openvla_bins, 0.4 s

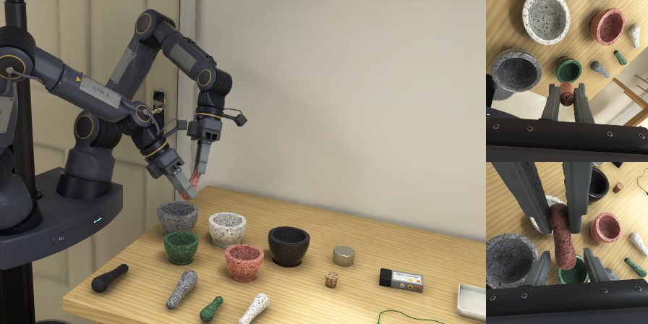R -136 76 1523, 55 80 24, 40 0 -91, 50. L -107 18 1538, -16 98 -10, 32 -4 -95, 19. Camera 747, 6 -94 -34

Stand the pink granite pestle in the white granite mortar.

113 106 121 127 129 127 152 153 132 150 127 116 112 1
